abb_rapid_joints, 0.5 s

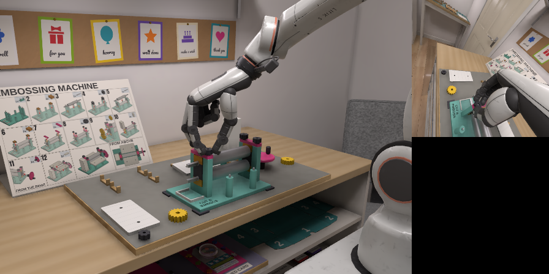R joints 4 -12 128 29 55 -93, 490 93 157, 2 2 -100, 67 74 3, 13, tips 21 50 176, 35 83 178, 9 85 178, -14 61 80, -31 59 72. Torso joints 476. Base. Camera -160 634 415, 75 -61 -27, -63 -78 2
MoveAbsJ [4.5,-11.6,127.9,28.6,54.7,-92.7], vmax, fine, tool0;
g_MoveTo 12.7;
Set_thumb [21.2,49.8,175.8];
Set_index [34.6,83.2,178.3];
Set_middle [9.1,84.5,177.9];
Set_ring [-14.1,61.4,79.5];
Set_little [-31.0,59.1,72.4];
Set_torso [475.9];
Set_base [0.0,0.0,0.0];

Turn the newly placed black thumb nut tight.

MoveAbsJ [-3.5,-19.3,134.2,14.8,35.5,-45.4], vmax, fine, tool0;
g_MoveTo 0.3;
Set_thumb [24.4,73.3,167.2];
Set_index [31.4,69.2,173.3];
Set_middle [8.5,72.2,172.7];
Set_ring [-14.3,61.8,79.2];
Set_little [-30.5,59.1,72.4];
Set_base [0.2,-0.1,0.0];
